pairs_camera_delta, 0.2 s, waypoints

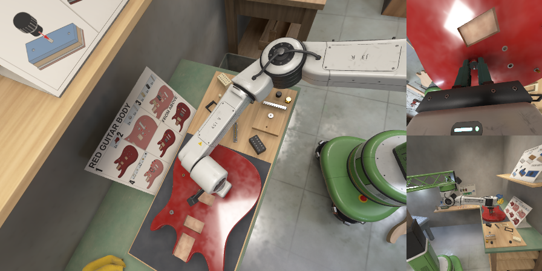R 56 184 729, 18 36 92, -77 -53 36, 20. Base. Camera 1678, -18 -35 -92

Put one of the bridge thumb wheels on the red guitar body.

position x=+1 y=+2 z=+5 grip=-20 | base forward=+0 left=+0 turn_left=+0.0
